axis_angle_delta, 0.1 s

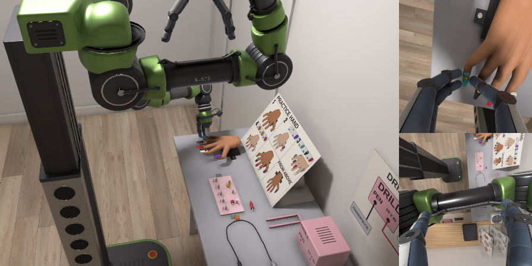R 276 -197 1628, 0 0 -100, 100 0 0, 126, tips 0 -75 146, 12 74 147, -12 74 147. L 443 332 848, -1 5 -100, 13 -99 -5, 12, tips 0 15 145, 12 -15 147, -12 -13 147. Base. Camera 88 -982 2021, 19 74 -65, 98 -22 3

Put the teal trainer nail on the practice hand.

right position: 0.0 0.0 0.0
left position: 0.0 0.0 0.1; gripper: 1.5; thumb: 0.0 0.2 0.0; index: 0.0 0.0 0.0; middle: 0.0 0.0 0.0
base: 0.0 0.0 0.0
